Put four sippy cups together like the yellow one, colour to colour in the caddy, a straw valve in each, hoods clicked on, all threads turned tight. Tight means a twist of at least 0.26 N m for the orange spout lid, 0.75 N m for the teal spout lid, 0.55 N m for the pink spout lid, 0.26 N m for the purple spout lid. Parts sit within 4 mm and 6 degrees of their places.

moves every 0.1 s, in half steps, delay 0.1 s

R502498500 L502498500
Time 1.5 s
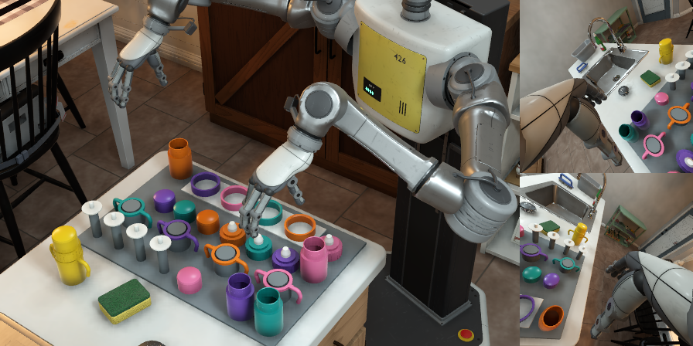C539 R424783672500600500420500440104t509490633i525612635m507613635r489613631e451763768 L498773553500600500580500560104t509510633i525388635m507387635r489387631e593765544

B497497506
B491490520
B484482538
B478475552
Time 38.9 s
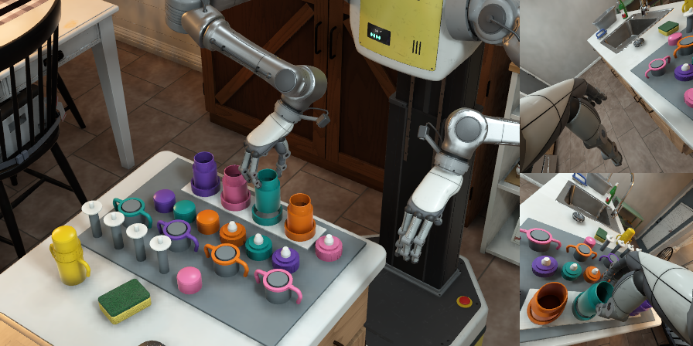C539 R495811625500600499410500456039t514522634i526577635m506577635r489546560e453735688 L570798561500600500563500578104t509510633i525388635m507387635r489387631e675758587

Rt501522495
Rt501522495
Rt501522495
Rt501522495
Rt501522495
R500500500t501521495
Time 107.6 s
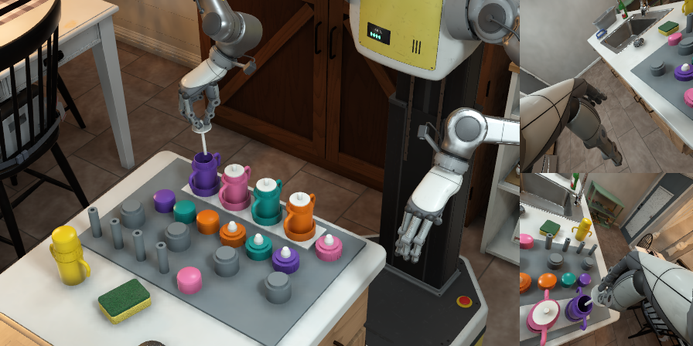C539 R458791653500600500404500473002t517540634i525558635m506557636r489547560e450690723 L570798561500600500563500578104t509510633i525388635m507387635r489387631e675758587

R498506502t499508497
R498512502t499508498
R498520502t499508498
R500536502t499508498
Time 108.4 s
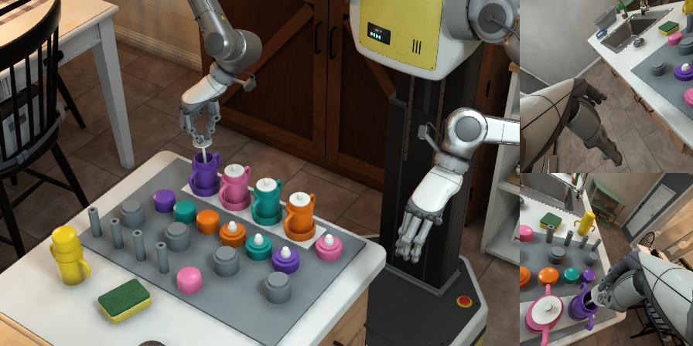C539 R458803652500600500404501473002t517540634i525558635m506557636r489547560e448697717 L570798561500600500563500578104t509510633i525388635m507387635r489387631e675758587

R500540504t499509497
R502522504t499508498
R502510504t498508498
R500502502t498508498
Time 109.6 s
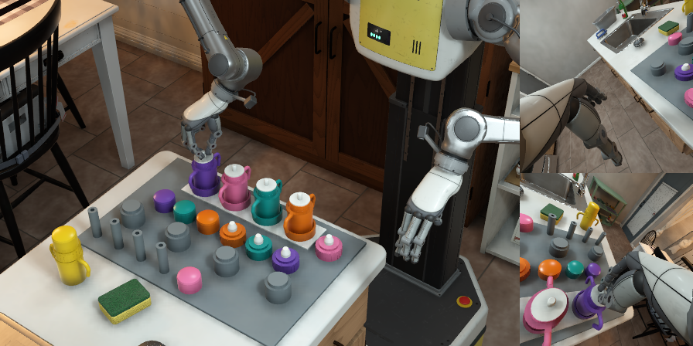C539 R458812652500600500404500473002t517540634i526558635m506557635r489547560e447702712 L570798561500600500563500578104t509510633i525388635m507387635r489387631e676751586

Rt498508498 Le493440490
Rt498508497 Le494446494
Rt498506498i499498499m500497498e502500494 L500498504500502500500t500498500i500502500m500502500r500502500e492458495
Rt499502500i500499500m500499500 L497500510496506498500t501495501i500505501m500505500r500505500e490484495
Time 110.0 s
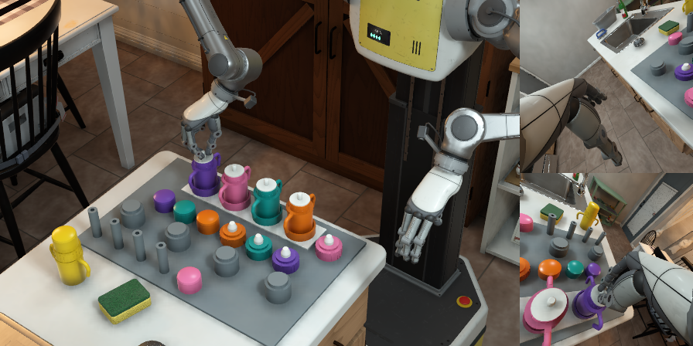C539 R458812653500600500404500473002t517540634i526558635m506557635r489547560e447702712 L570798561500600500563500578104t509510633i525388635m507387635r489387631e676737584

R500498504t500499500i500501500m500501500 L489506523490512499500t501492500i500508500m500508500r500508500e492510493
L477512548476524500500t501491500i500509500m500510500r500510500e484534493
Rt500499500i500501500m500501500 L464520570464538498500t502490500i500510500m500511500r500511500
Rt500499500i500501500m500501500 L457528585458546499500t502490500i500510500m500511500r500511500
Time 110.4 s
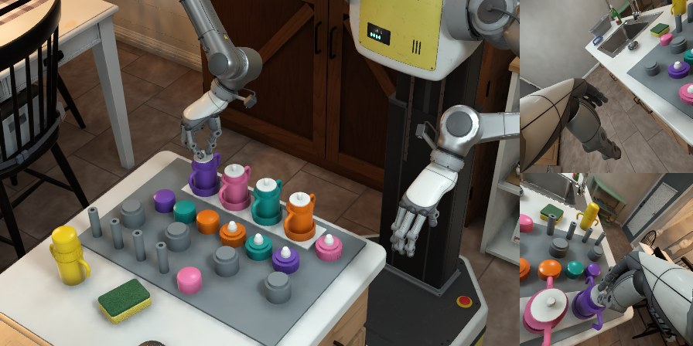C539 R458812653500600500404500473004t517539634i526559635m506558636r489547560e448702713 L567800566500600491570507571089t510501634i525397635m506396635r489395631e674737583

Rt500497500i500503500m500503500 L453528587456548499500t501486501m500504500r500506500e455554481
Rt499494500i500509500m500510500r500499503 L463526574462540498500t500499500i500499500r500501500e442498472
Rt499491500i500512500m500513499r500497506 L470520560470534500500t500499500i500501500m500502500r500501500e444480473
Rt498489500i500512500m500513500r500497507 L475518554474530500500t500489499i500508500m500505500e457502481
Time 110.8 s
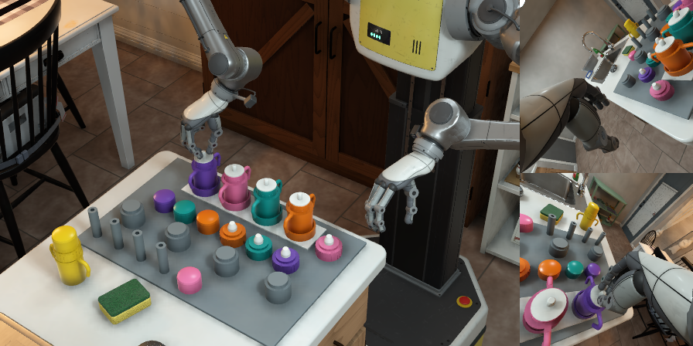C539 R458812653500600500404500473011t516536634i526563635m506562636r489547561e448702712 L558805581494592461589523540068t512489634i525406636m506404635r489405631e665747579

R502492502t498488500i500511500m500511500r500498507 L474520560472532498500t500501500i500500499m500501500r500501500
R504480500500498502500t498488500i500510500m500510500 L466526572462540496500t500499500i500501500m500502500r500501500
R507464486500492502500t498489500i500511500m500511500r500500503 L461532583456548497500t499507500i500497500m500499500
R518450461500482500500t498489500i500511500m500511500 L457534585454550499500e442566498
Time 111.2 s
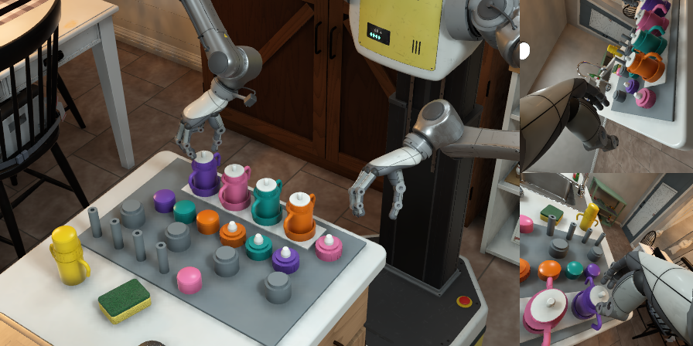C539 R458810652500600500404500472041t514522634i526578635m506578635r489543569e448701713 L551809593482580443596528509065t512488634i525407635m506407635r489406631e655754576

R528450430500468500500t498489500i500511500m500511500r500500501 L457534585454550499500e436554498
R538468403500456500500t498489500i500511500m500511500 L459534583454550497500
R545494387500450500500t498489499i500511500m500511500 L459534581454550497500
R547528383500448500500t498489499i500511500m500511500 L459534577456550497500e436526500
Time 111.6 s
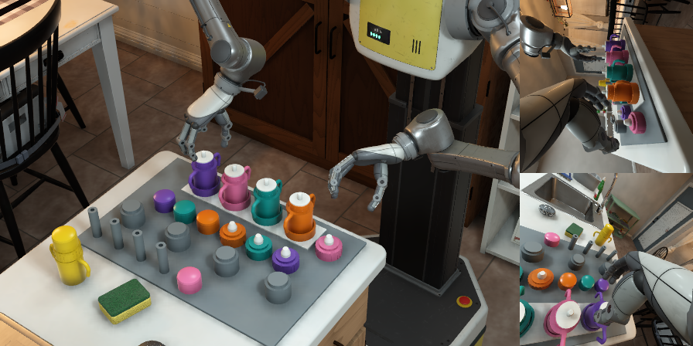C539 R463802638499600500413500451068t512508634i526592635m506592635r489543571e451696708 L541816611459557429591522464068t512491634i525407635m506406635r489406631e642767576

R545556389498450498500t499491500i500509500m500509500 L462530569460546497500e436514500
R538576407498456498500t499495500 L469524556468536498500e448506497
R528580432496466500500t500499500 L479516541478526497500
R517570459496478500500 L488508525488516499500
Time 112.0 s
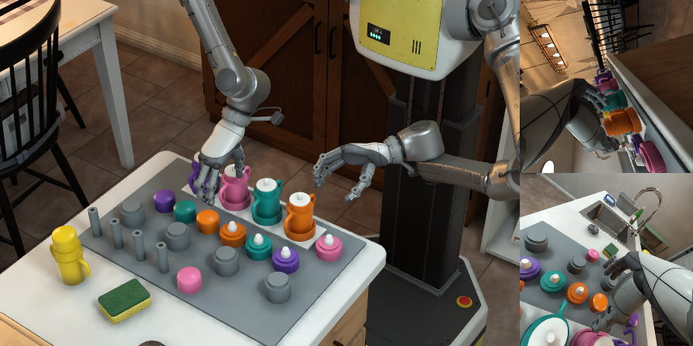C539 R471810616500600501433501426091t510497634i526604635m506603636r489543571e456705692 L533821624438538431576506435068t512491634i525407635m506406635r489406631e629773577

R511550481498488498500 L495502510494508498500
R506530496
R502514502498500500500
R500504502
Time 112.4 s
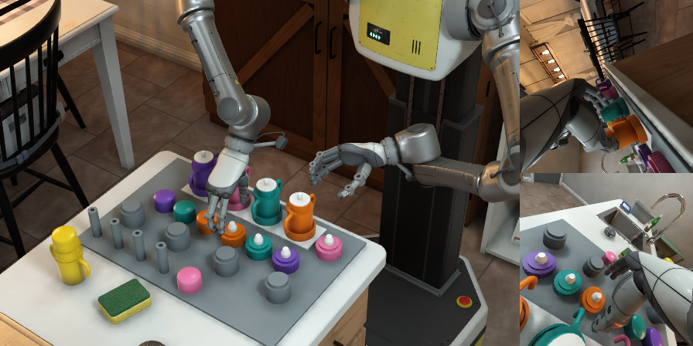C539 R475823608500600501444501417092t510497634i526605635m506605635r489543571e457714686 L530823629432533435569499427068t512491634i525407635m506406635r489406631e626773577

hold
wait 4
L502500502
hold
hold
